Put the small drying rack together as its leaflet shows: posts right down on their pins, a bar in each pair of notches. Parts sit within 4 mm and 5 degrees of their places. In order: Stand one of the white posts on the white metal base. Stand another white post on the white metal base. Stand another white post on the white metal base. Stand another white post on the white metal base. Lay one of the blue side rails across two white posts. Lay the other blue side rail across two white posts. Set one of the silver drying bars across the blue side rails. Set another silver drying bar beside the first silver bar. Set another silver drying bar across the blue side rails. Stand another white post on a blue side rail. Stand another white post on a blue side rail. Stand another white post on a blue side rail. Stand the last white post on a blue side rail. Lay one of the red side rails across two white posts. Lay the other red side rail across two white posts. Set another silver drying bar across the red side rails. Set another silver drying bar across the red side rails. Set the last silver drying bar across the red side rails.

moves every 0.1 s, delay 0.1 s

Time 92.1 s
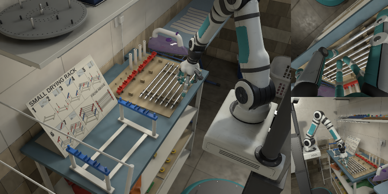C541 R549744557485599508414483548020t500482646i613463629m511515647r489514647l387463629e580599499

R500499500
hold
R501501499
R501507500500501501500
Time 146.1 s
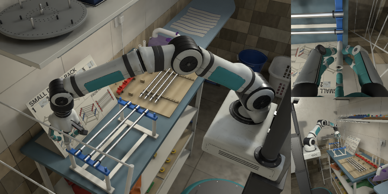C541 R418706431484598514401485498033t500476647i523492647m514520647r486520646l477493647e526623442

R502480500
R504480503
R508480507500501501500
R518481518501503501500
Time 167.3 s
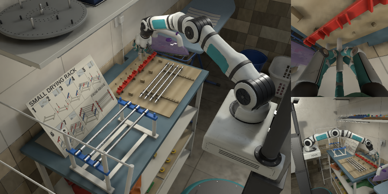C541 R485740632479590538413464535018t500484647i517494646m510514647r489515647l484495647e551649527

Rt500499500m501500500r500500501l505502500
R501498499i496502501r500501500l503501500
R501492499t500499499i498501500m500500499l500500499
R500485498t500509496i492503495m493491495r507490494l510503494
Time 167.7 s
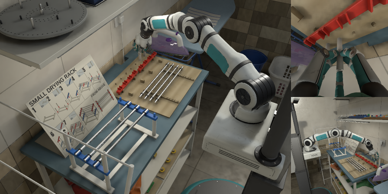C541 R486739632479590538413465535020t500483647i515495648m511514647r489516647l486495648e551648527

R500479496t500515492i483505488m488484489r512483488l518506488
R500478491t500517491i481506486m487482487r514481486l521507486
R497477476499499499500t500512494i485504490m489486490r510486491l517507489
R494479459498498498500
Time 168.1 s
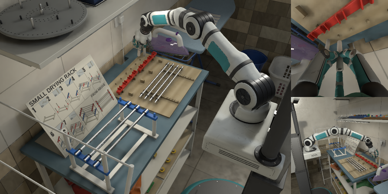C541 R485730627479590538413465535012t500488646i513497645m509512646r491513646l488495646e552639523

R493481450498497498500i484503491m488486490r511486491l517508489
R493483447498496498500t500514492i482504489m487484488r512484488l519509487
R492485447498496498500t500515491i480504487m486482486r514482486l521510485
R492486448498497498500t500516490i479505485m485481484r514481485l522510484
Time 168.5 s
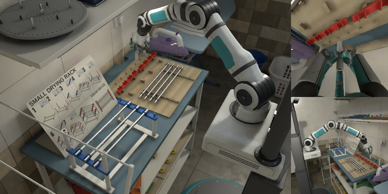C541 R481723604479591535410468531012t500488646i513497646m509511646r491512646l488495646e552622511

R493486448497497498500
R493485448497496498500
R492485448497496498500
R492486448497496498500
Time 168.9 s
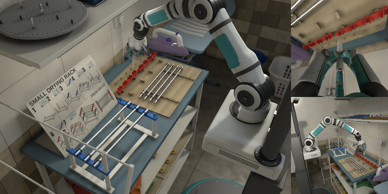C541 R477717582480593531408472527012t500488646i513497645m509511646r491512646l488495646e554610499

R492486448497496498500
R493486448497497498500i479504486
R493485448498497498500
R493486449498496499500
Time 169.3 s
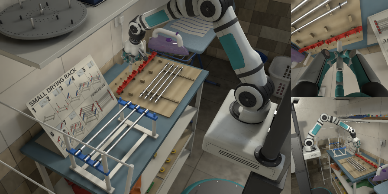C541 R474711558482594527406475523012t500488646i513497645m509511646r491512646l488495646e556602487

R493486449497496499500
R493487448497496498500
R492487448497496498500
R493487448497496499500i480503487m484482485r514482486l521511485
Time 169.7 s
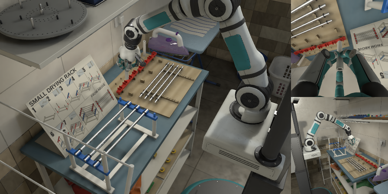C541 R470706535482596523404478518012t500488646i513497645m509511646r491512646l488495646e559597477

R493487449497497499500
R493488449497497499500t500514491i483502489m485485487r512485488l518510487
R493490451497496499500t500516490i481503488m484483485r513483486l521510485
R494492455498496499500i480503487m483482484r514482485l522511484
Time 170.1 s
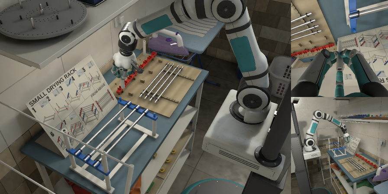C541 R466701513483597519403480514012t500488646i513496645m509511646r491513646l488496646e562594469

R496496464498497499500
R497500475t501514492i483502490m485484487r512484489l519510487
R499501488t501512493i485501492m487487489r511486490l516509489
R501500496i487501493r510487491l515509490
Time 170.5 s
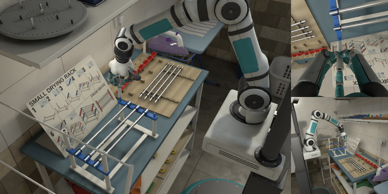C541 R464701501483597517402481512012t500488646i513496646m509511646r491513646l488496646e562593466

Ri486501492
Rt501512493
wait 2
R502499502
hold
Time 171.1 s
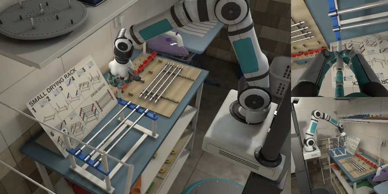C541 R464701501483597517403481512012t500488646i513496646m509512646r491513646l488496646e563593466

hold
R502499501
hold
hold
R503500501500500502500
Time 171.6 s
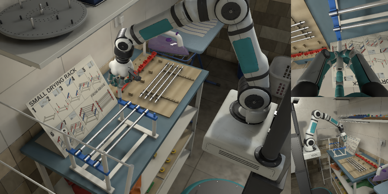C541 R465701501483597516403481512012t500488646i513496646m509512646r491513646l488496646e563593466

R505501501501499503500
R505502501
R502505500500500501500
R501507500
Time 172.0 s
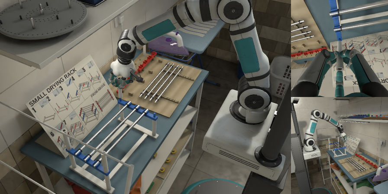C541 R465702501480597517403478511012t500488646i513496646m509512646r491513646l488496646e564593466

R501508501t501512493i487501493m486487489l516508489
R502508501
R502508500
R502507500
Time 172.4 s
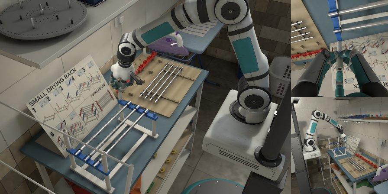C541 R465706501480597517403478511012t500488646i513496646m509512646r491513646l488496646e562594466

R501506500
R502504501
R502501501
Rt501513492i486501492m485486488r511486490l517509489
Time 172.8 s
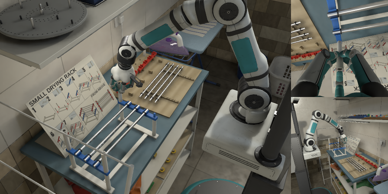C541 R465708501480596517403478511012t500488646i513496646m509512646r491513646l488496646e561594466

Rt501515491i484502491m484484486r512484488l519510487
Rt501509495i490501495m489490492r508490494l512507493
R502499500t500503498i497500498m496497497r503497498l504502497
Rt500499500i501500500m501500500r500501500l499500500
hold
Rt500499500i501499500m500501500r500500499
R501499501m500501500r500500499l499500500
Rt500497500i503498500m501502500r498502500l497499500
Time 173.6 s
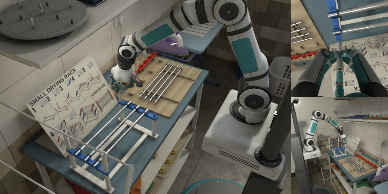C541 R465708501480597517403478511017t500486646i515496646m511513647r490515647l486495647e561594466

R501498500t500492500i506497500m503506500r496505500l492498500
Rt500491500i507497500m504508500r495506500l491497500
Rm503505500r496504500l493498500
R502498501m501502500r499501500l497499500
